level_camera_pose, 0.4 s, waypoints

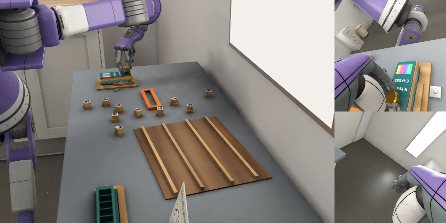R -513 251 656, 0 100 0, 18 0 -98, 96, tips 15 -12 123, 21 106 124, 4 106 125, -13 107 122. L -160 470 1360, 0 100 0, 64 0 77, 19, tips 15 -31 123, 23 -64 125, 6 -65 125, -10 -43 56. Base. Camera 532, -1 43 90, 100 3 0
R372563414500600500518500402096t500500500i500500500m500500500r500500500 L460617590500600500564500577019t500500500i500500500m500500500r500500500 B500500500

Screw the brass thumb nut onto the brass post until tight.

L460618590500600500564499577005t500485495i499508498m500509497
